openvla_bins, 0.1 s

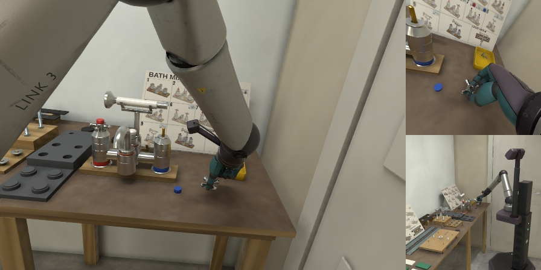R 23 129 671, -35 82 45, 32 -35 88, 9, tips 15 29 124, 16 62 125, 6 44 68, -10 40 60, -21 40 55. Base. Camera 407, 12 -92 -36

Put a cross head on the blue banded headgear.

122 112 126 127 136 131 0 128 130 128 128 128 128 128 128 128 128 128 127 128 128 128 128 128 128
